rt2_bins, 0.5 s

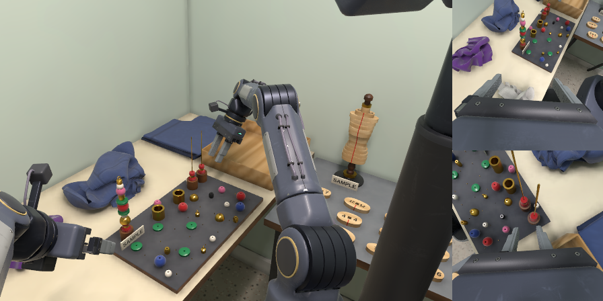R 448 -616 887, 28 40 -87, 81 -59 -1, 36. L 443 -33 1027, 18 -63 -76, -96 -27 0, 110. Camera 35 284 1489, 33 -80 -51, -91 -40 3

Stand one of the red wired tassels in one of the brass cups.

0 134 121 122 130 126 118 171 128 128 128 128 128 128 0
